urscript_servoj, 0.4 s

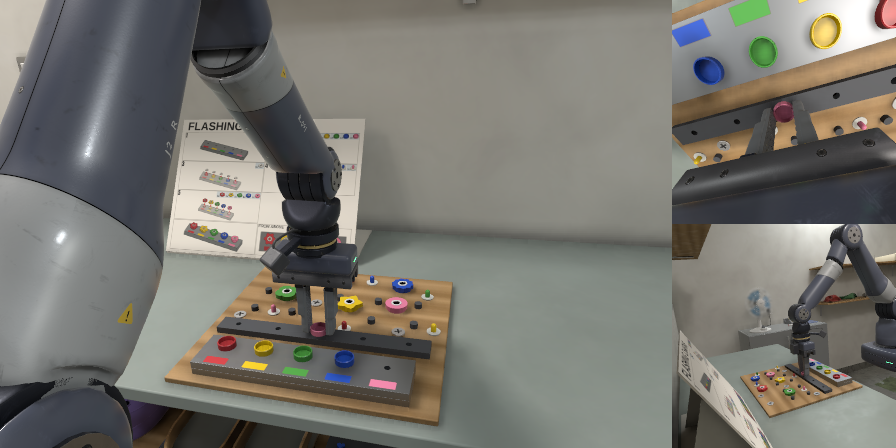R joints 3 44 91 0 45 -3, 509 -20 36, 0 1 -100, 0 100 1, 25. Torso joints 498. Base. Camera -50 -216 417, 90 26 -36, 26 -96 -5
servoj([0.0473, 0.7627, 1.5844, 0.0084, 0.7923, -0.0581])
rq_move(198)
set_torso([0.498])
set_base([0.000, 0.000, 0.0000])

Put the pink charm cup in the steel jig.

servoj([0.1026, 0.6657, 1.6170, 0.0082, 0.8566, -0.1128])
rq_move(207)
set_base([0.000, 0.000, 0.0002])
